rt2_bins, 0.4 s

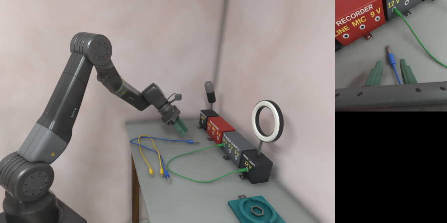R 668 -178 874, 22 -66 -72, -95 -33 1, 36. Base. Camera -183 -654 1373, 77 52 -39, 58 -81 6

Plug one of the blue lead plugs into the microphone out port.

0 130 115 111 129 127 167 172 128 128 128
